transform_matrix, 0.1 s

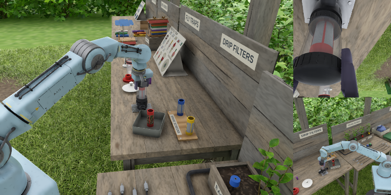R 762 17 139, 8 19 -98, -92 38 0, 56. Camera -60 -641 669, 71 51 -49, 59 -81 1
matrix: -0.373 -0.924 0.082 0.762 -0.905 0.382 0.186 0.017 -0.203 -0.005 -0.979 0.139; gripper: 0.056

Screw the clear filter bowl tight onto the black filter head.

matrix: -0.691 -0.708 0.147 0.770 -0.694 0.706 0.140 0.026 -0.203 -0.005 -0.979 0.138; gripper: 0.046
